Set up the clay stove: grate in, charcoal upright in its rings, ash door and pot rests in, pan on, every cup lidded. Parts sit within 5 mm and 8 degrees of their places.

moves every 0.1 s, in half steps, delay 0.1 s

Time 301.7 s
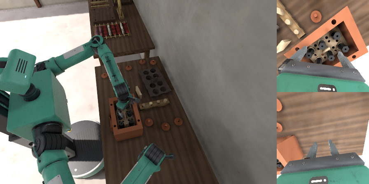C556 R517716280500600500524500403040e453662212 L481718364510599492442500419110e432651449

L512498536497538495500e488518532
L512498536495540495500e488520532
L512498536495540497500
L511498538495538497500
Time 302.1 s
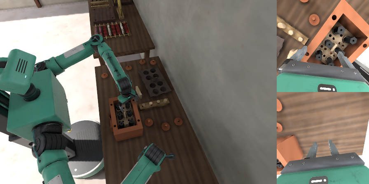C556 R517716280500600500524500403040e453662212 L484718370511599487423500436110e429653455

L511498538495538497500
L512498536495538497500
L512498536495538497500
L510498535497538497500
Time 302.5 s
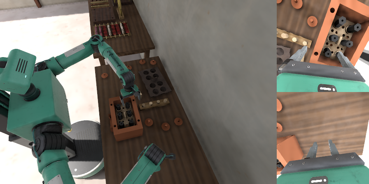C556 R517716280500600500524500403040e453662212 L487718378508598480408499461110e426659462

L509498537495538497500
L510498535494540499500e493516513
L511500538494538499500
L510500535494538499500
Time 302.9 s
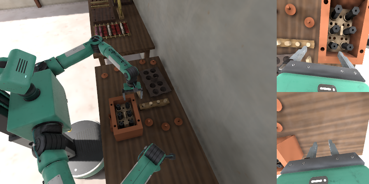C556 R517716280500600500524500403040e453662212 L490718386502597474401499489110e423663467

L507504537494538501500
L509504537496538501500
L509506537496540501500
L509510537494540501500
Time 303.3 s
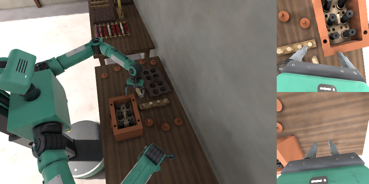C556 R517716280500600500524500403040e453662212 L493719394494595471402499518110e423668468

L509512537494538501500
L509514539496538501500e506514491
L507514539496538501500e514512487
L507518539495538503500e515514483
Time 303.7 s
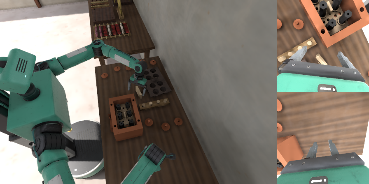C556 R517716280500600500524500403040e453661212 L495722403483594470413500549110e424672467

L507520539495540503500e518514478
L509516539495540503500
L509516539497538503500
L509520539497538503500
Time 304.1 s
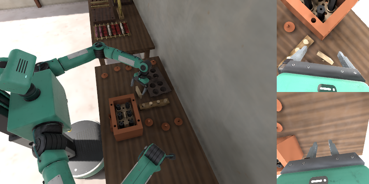C556 R517716280500600500524500403040e453662212 L497726410473592472428500569110e426675464

L508520541497540503500
L506520541497538503500
L505518536499532504500
L505518528499526504500
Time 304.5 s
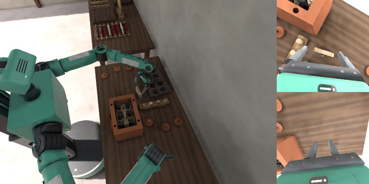C556 R517716280500600500524500403040e453662212 L500731419463591479450500587110e430677458

L503520519500518502500
L499520512500512500500
L499516506
L498510501
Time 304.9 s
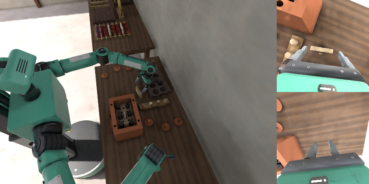C556 R517716280500600500524500403040e453662212 L500735422459590483461499592110e432679454

hold
L498500501
hold
hold
hold
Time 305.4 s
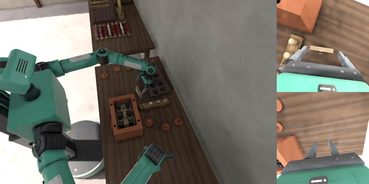C556 R517716280500600500524500403040e453662212 L501736422459590484461499592110e432680454

L496510499
L496522499
L496532499e505514489
L496536499e505512489
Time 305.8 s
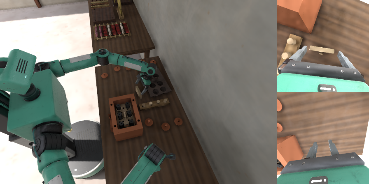C556 R517716280500600500524500403040e453662212 L501740422459590484461499592110e432682453

L496532499
L496524499
L498512501
hold
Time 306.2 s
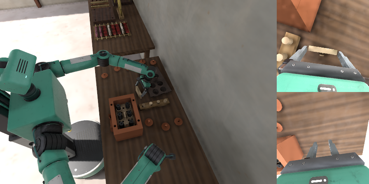C556 R517716280500600500524500403040e453662212 L500746422459590484461499592110e432685452

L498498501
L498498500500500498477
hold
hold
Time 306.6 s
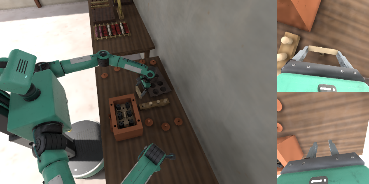C556 R517716280500600500524500403040e453662212 L501746422460590484461499592100e432685452

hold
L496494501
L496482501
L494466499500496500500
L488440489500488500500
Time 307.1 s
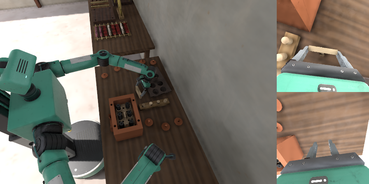C556 R517716280500600500524500403040e453662212 L500745422460590484461499592099e432684453

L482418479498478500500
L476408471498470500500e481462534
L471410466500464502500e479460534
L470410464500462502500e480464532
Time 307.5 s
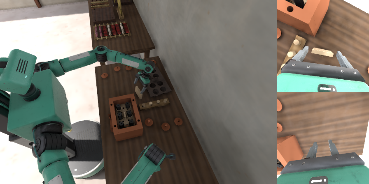C556 R517716280500600500524500403040e453662212 L497727417464590477445500584094e427675462

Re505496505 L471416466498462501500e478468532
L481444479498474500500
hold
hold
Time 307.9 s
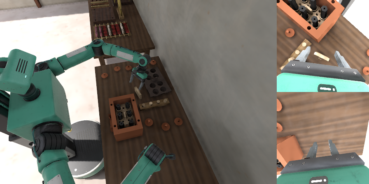C556 R517716280500600500524500403040e453662212 L492714411470590469428500570087e424670467

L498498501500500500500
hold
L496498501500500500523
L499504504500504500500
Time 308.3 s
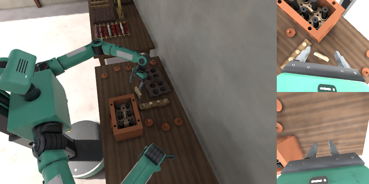C556 R517716280500600500524500403040e453662212 L492713411470590469428500569087e424670467

L504512507500508500500
L508528516500514500500
L514544526500522500500
L519556533498528500500
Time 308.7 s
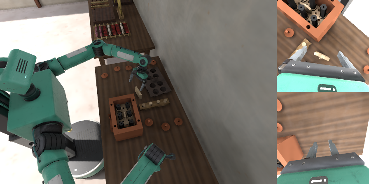C556 R517716280500600500524500403040e453662212 L493717413468590471432499573110e425672465

L520560534498530500500
L518556529500526498500
L511546521500520498500e515514473
L505534514500512498500
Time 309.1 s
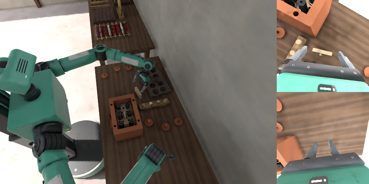C556 R517716280500600500524500403040e453662212 L498729419463590477448500586110e429678459

L502522507500506498500
L499516504
L497510503
hold
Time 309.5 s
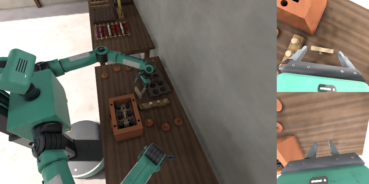C556 R517716280500600500524500403040e453661212 L499735421462590479454501589110e430679457

L498500501500500500500
hold
hold
L496510499
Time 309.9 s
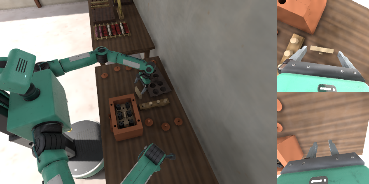C556 R517716280500600500524500403040e453661212 L499736421462590479454501589110e430680457

L496522499502502500500
L498532500
L499536498
L497534497
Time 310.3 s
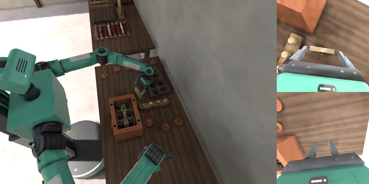C556 R517716280500600500524500403040e453661212 L499740421461590481454500589110e431682456

L496526501
L498512501
hold
L498498500500500500500
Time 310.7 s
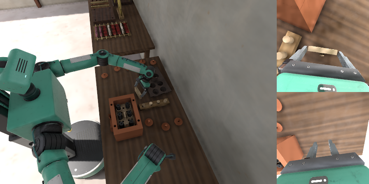C556 R517716280500600500524500403040e453661212 L499746421461590481454500589110e431686455

L496498501500500500477
hold
hold
hold
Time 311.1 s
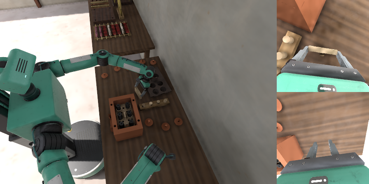C556 R517716280500600500524500403040e453661212 L499746421461590481454499589099e431686455

L498496501
L498484501
L495464497500496500500
L488436489500488500500e499464514
L482410479500478500500
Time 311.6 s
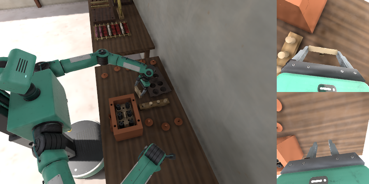C556 R517716280500600500524500403040e453662212 L499740420462590479451499587099e430682457

L476396471500468500500
L471394466498464500500
L470398464498462501500e478462532
L470406464498460501500e478460530
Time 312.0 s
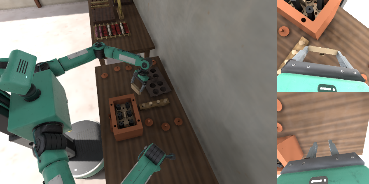C556 R517716280500600500524500403040e452662212 L494721414468590472433500574099e426675464

Re503498503 L470428464500460500500e479468528
L470450464500462500500e480480524
L472466464498462501500e480488522
L471474466498460501500
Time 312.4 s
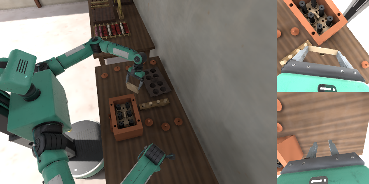C556 R517716280500600500524500403040e452662212 L488707406477590464415499552099e420668471

L471488466500460500500
L471492466500462500500
L471494466498462500500
L471496466498460500500
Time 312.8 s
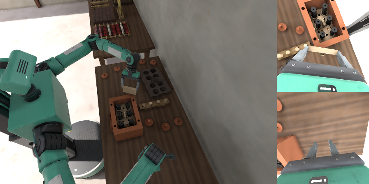C556 R517716280500600500524500403040e453662212 L483705398489590458403499525099e415666476

L471496468500460500500e484486515
L471496468500462500500e485480513
L471498468500462500500e487482509
L471498466498462501500e490484506
